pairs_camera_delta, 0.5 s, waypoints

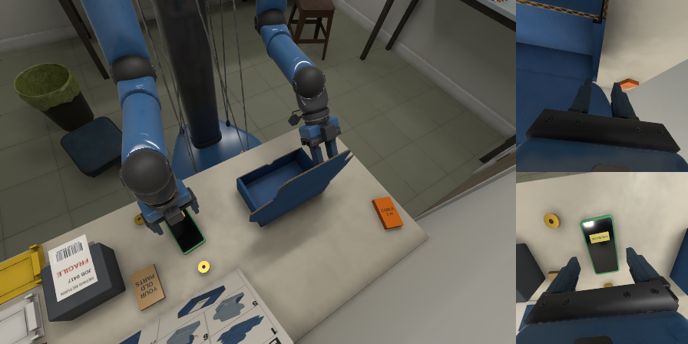R -199 112 598, -6 50 86, 81 -48 34, 85. L 190 -20 673, 30 89 34, 87 -40 29, 36. Base. Camera 1453, 6 -50 -87

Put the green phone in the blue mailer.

R: position x=+0 y=+0 z=+0 | L: position x=+89 y=-51 z=+24 rotation rx=+2.1 ry=+3.3 rz=+8.0 grip=+35 | base forward=+0 left=+0 turn_left=+0.0
